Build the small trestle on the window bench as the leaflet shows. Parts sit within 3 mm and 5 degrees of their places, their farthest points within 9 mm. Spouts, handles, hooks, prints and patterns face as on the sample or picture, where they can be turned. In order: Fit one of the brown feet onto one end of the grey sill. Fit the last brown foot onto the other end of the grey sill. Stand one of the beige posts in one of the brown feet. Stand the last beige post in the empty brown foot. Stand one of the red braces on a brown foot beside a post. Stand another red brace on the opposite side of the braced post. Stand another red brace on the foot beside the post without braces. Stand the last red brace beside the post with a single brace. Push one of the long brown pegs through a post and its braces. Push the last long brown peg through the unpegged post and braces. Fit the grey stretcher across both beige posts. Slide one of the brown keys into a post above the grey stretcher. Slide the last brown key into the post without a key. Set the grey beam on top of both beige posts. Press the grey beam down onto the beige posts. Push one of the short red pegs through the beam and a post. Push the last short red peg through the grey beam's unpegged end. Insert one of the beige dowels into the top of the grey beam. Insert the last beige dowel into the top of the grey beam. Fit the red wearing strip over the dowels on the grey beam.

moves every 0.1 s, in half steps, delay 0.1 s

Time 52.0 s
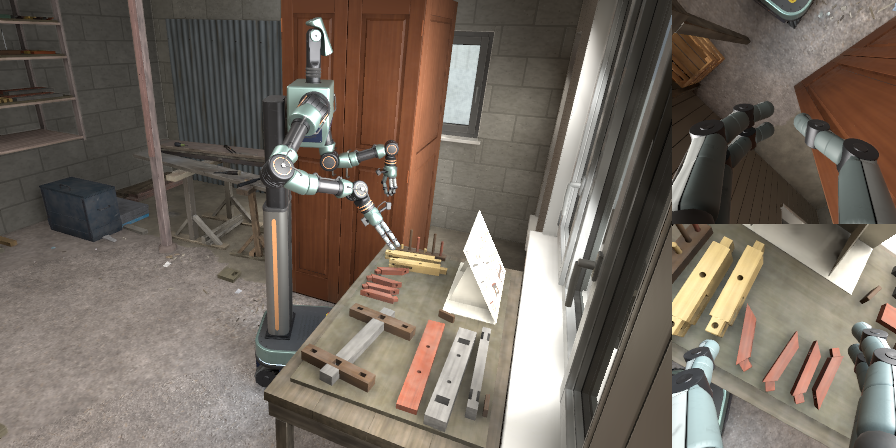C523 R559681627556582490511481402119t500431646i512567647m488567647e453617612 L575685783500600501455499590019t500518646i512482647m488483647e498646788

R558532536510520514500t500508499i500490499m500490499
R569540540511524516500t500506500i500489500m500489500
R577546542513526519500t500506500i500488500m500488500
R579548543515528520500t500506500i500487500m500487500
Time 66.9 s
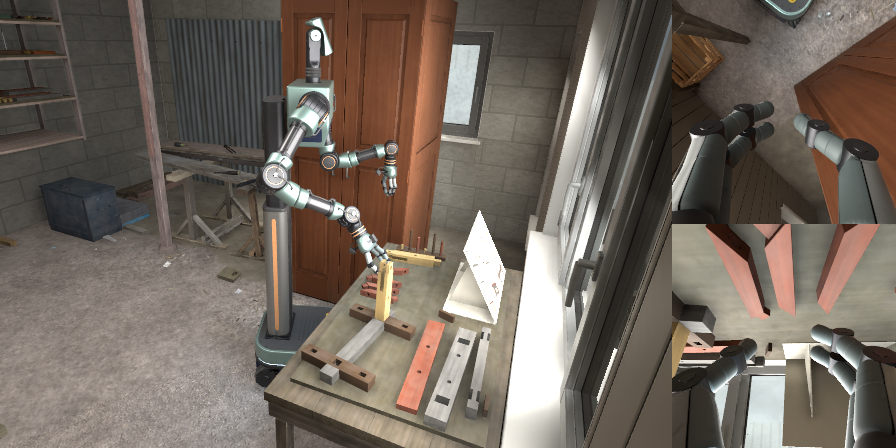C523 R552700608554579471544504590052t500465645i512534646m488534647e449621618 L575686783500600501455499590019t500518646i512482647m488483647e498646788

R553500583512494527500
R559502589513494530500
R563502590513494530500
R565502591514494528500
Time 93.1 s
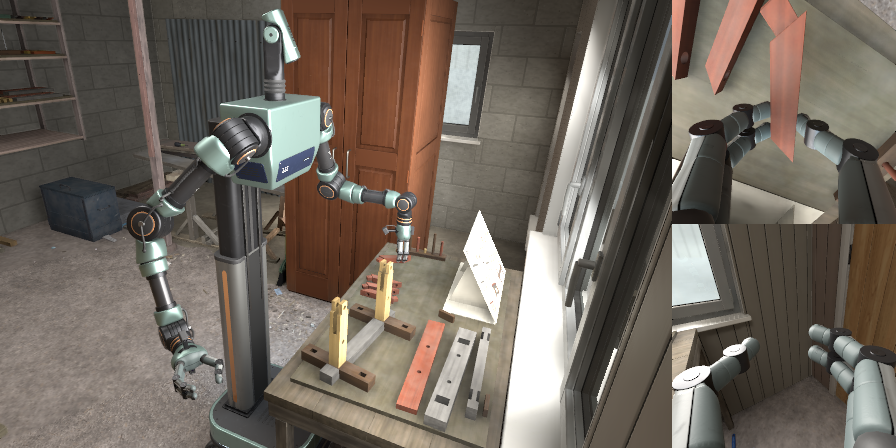C523 R429691449557497418418507443045t500469646i512531647m488531647e376620522 L572703634499600497493503600018t500517645i512482646m488483647e501641669

R567428476504512468500t500508498i500494499m500494499 L513488445491464509500
R563430476506512466500t500502500i500497500m500497500 L513488443491464509500
R553438477506512466500t500507498i500495499m500494499 L511488445491464509500
R545442479506512464500t500498500i500500501m500500501 L509488447493464508500
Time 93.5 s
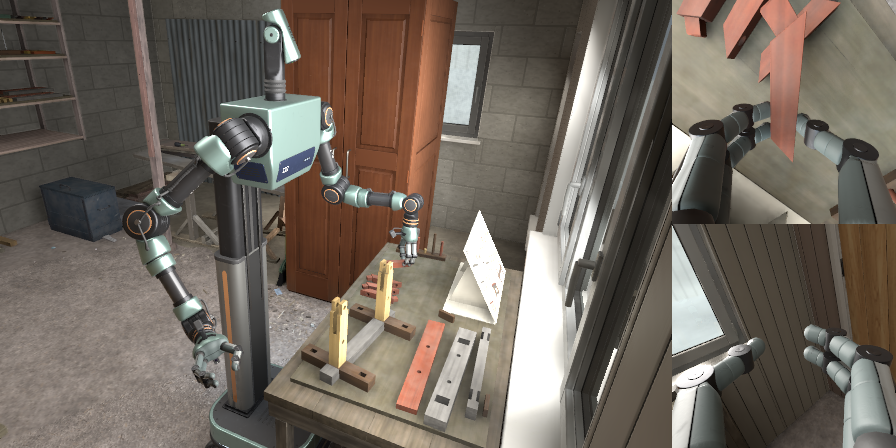C523 R442676443547488413418529451036t500473645i512527646m488527646e376618519 L575701622494599489466508594018t500517645i512482646m488483647e506642660

R541448479506512464500i500501500m500501500 L509488447493464510500
R537454480506512464500t500497501 L509488447491464511500
R535458482506512464500 L509488447491464511500
R531462484508512465500 L507488449493464512500
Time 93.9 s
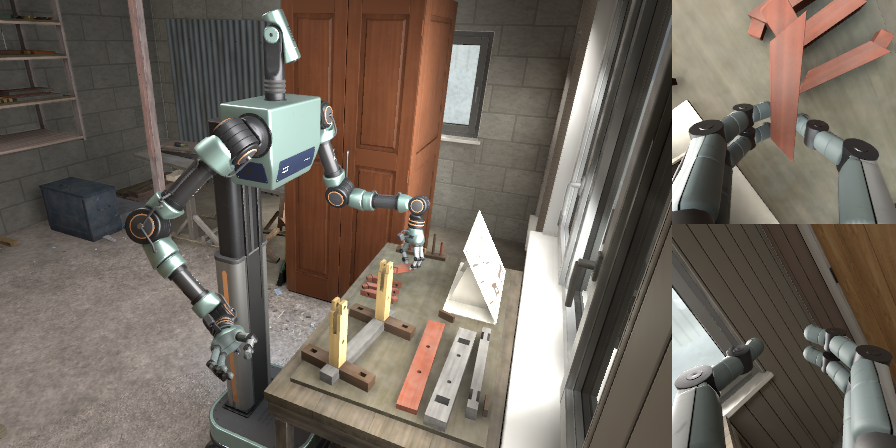C523 R450666438535481408425553460039t500471645i512528646m488527647e379621517 L577698610490598481441510581018t500517645i512482646m488483647e510642652

R527464484508512463500 L505488450493464514500
R525468484508510463500 L505488452493466514500
R523472487508510463500 L505488452493466514500
R521474487508510463500 L505486450493464514500
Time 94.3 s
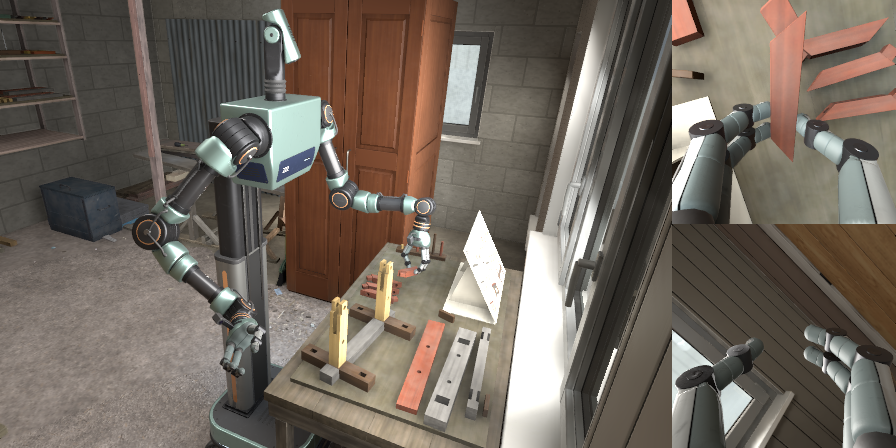C523 R456659435521479405440574470039t500471645i512528646m488527647e384625516 L578696598486595473421505561018t500517645i512482646m488483647e513641645

R519478489506510466500 L503486454493466514500
R519480491506510466500 L501488454493466516500
R517482491506510466500 L501488456495468518500
R517484491508510463500 L501488456495468518500
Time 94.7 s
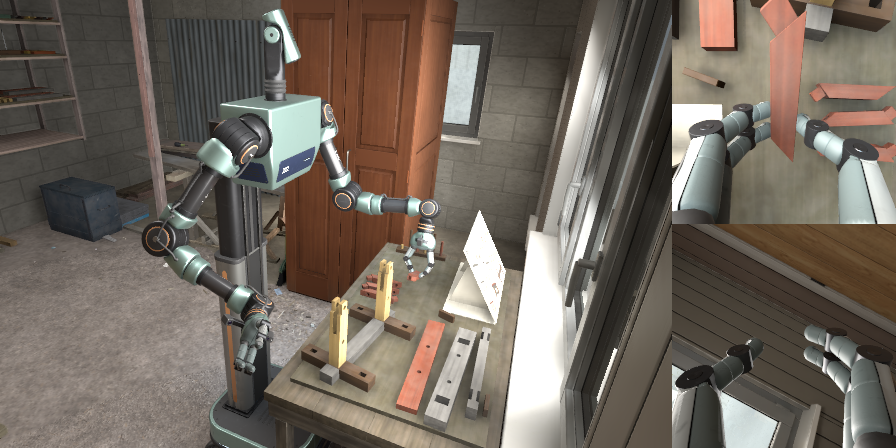C523 R460655432509480402459589478039t500471645i512528646m488528647e390630515 L579694588482592465408497540018t500517645i512482646m488483647e516640639

R518486493508510463500 L501488454495466518500
R516490495506510464500 L499486456495466518500
R516492495506510464500 L497486458495468520500
R516492495506510464500 L497488456495470522500
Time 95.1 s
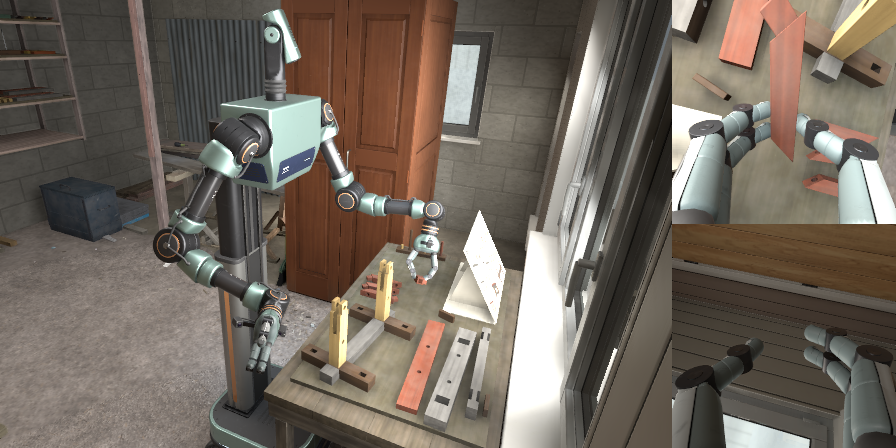C523 R464653430496484401484598485039t500471645i512528646m488528647e397635516 L579691578478588457403484516018t500517645i512482646m488483647e519639634

R516494497506510464500 L497488458495470522500
R516496497506512466500 L497488458497470522500
R516498499506512464500 L495486458497468524500
R516500501504512464500 L494488460497470524500
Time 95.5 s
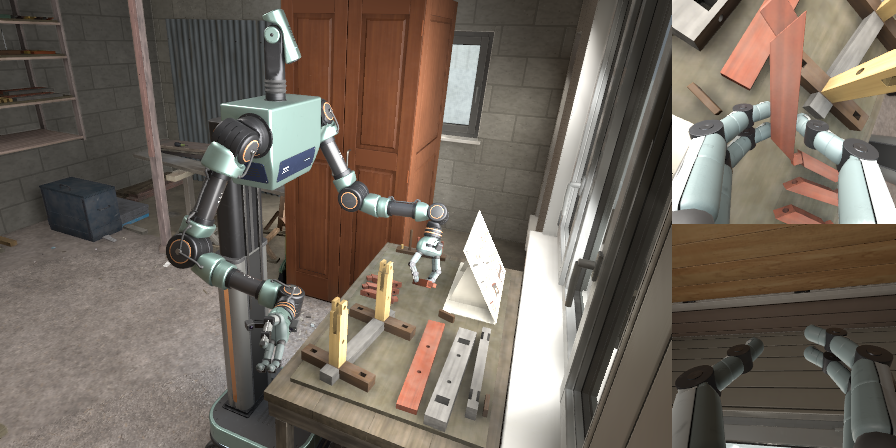C523 R467653429485492402510599490039t500471645i512528646m488528647e405639516 L579689568474583450406467494018t500517645i512482646m488483647e521637629

R516502501504512464500 L494488460497472524500
R514504501504512466500 L494486462497472524500
R516504503504512464500 L492486462498472526500
R516506505504512464500 L492488462500472528500
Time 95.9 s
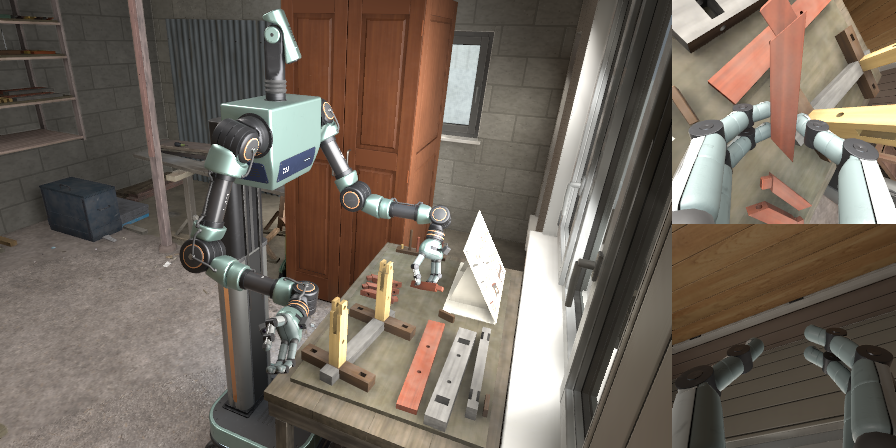C523 R471655429474500403535593491039t500471645i512528646m488528647e414642517 L578687559470577443417450475018t500517645i512482646m488483647e523635626

R518508505504512464500 L490488463500474528500
R518510507504512466500 L490486465500474528500
R519508509504514466500 L490486467502474528500t500471484
R519510509504514466500 L488488467502476528500
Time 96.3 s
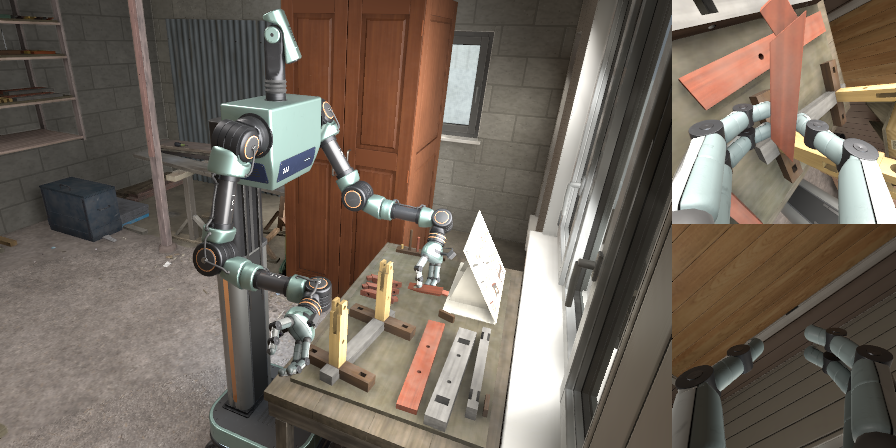C523 R475657430466510406557581488039t500471645i512528646m488528647e422644518 L576684550467570437436434460018t500517645i512482646m488483647e524633622

R521510509504514464500 L486488467500478530500
R521512511504514464500 L486486467502476532500
R523514513504516466500 L486486469504478532500
R523514513504516466500 L484488469502480532500
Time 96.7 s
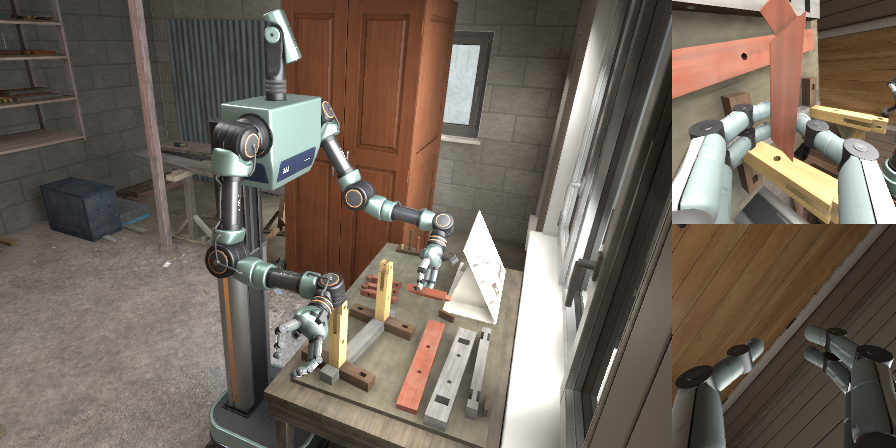C523 R480661432461523411575564483039t500471645i512528646m488528647e430645518 L573682543462563432461423450018t500517645i512482646m488483647e525632619

R525516515504516466500 L484488469502480532500
R525516517504518466500 L482488471504480532500
R527514518504518466500 L480486471506480532500
R527516518504518468500 L480486471506482532500
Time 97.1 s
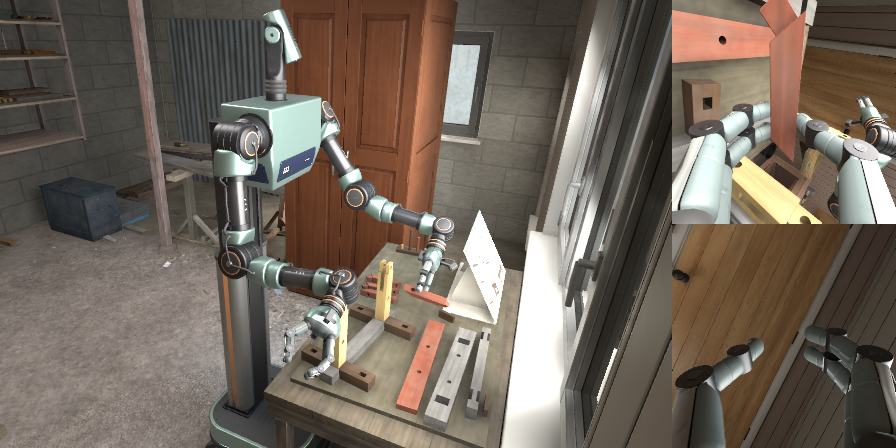C523 R486665436457536417586543474039t500471645i512528646m488528647e439645518 L569679536458556428489418443018t500517645i512482646m488483647e525630616

R527516518504518468500 L480486473506484534500
R529516520504520468500 L480486475506484534500
R531516522504520468500 L478488475506484534500
R531516522504520468500 L479488477506486532500
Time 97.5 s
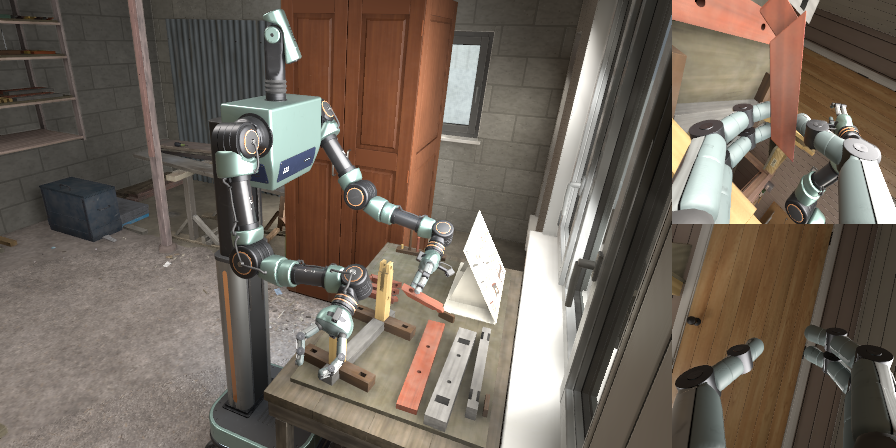C523 R493669440456549425590523462039t500471645i512528646m488528647e447644518 L565677529454548425517422440018t500517645i512482646m488483647e525629613

R532516524506522470500 L483490483506490526500
R534516526506522470500 L487492491503494518500
R536516528506522470500 L492496496503496510500
R536516528506522472500 L496496500
